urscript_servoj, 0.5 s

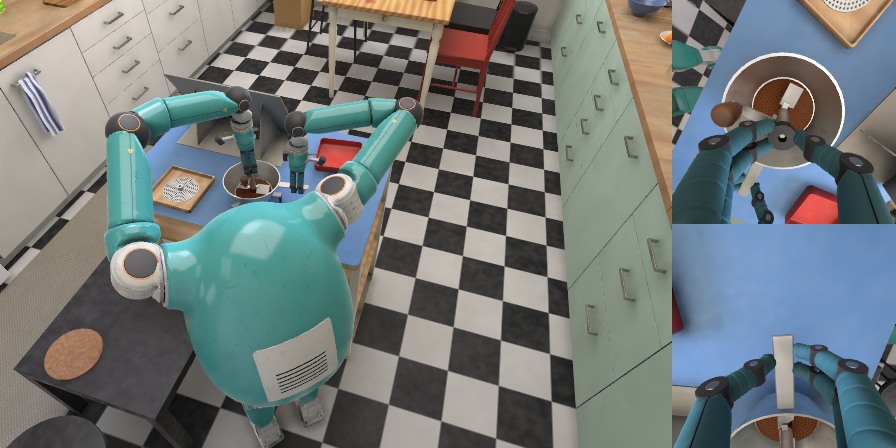R joints 94 91 -71 138 100 -82 -76, 331 -251 86, 1 1 -100, -82 58 0, 16, tips 0 -17 144, 12 16 146, -12 16 146. L joints 131 20 -92 77 -61 79 66, 424 -126 143, 0 -1 -100, 98 -21 0, 19, tips 0 18 145, 12 -18 146, -12 -18 146. Torso joints 453. Base. Camera -565 132 1031, 56 -33 -76, -47 -88 3
servoj([1.6468, 1.5812, -1.2441, 2.4102, 1.7488, -1.4304, -1.3215]) # right
rq_move(224) # right
set_thumb([0.000, -0.017, 0.144]) # right
set_index([0.012, 0.016, 0.146]) # right
set_middle([-0.012, 0.016, 0.146]) # right
servoj([2.2834, 0.3576, -1.6067, 1.3428, -1.0649, 1.3707, 1.1565]) # left
rq_move(217) # left
set_thumb([0.000, 0.018, 0.145]) # left
set_index([0.012, -0.018, 0.146]) # left
set_middle([-0.012, -0.018, 0.146]) # left
set_torso([0.453])
set_base([0.000, 0.000, 0.0000])

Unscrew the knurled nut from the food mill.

servoj([1.6584, 1.5893, -1.2346, 2.4169, 1.7575, -1.4370, -1.3193]) # right
rq_move(253) # right
set_thumb([0.000, 0.013, 0.128]) # right
set_index([0.012, -0.007, 0.135]) # right
set_middle([-0.012, -0.007, 0.135]) # right
servoj([2.4148, 0.3527, -1.7832, 1.3479, -0.8784, 1.2637, 2.1956]) # left
rq_move(247) # left
set_thumb([0.000, -0.013, 0.128]) # left
set_index([0.012, 0.009, 0.134]) # left
set_middle([-0.012, 0.007, 0.135]) # left
set_torso([0.451])
set_base([0.000, 0.000, 0.0001])
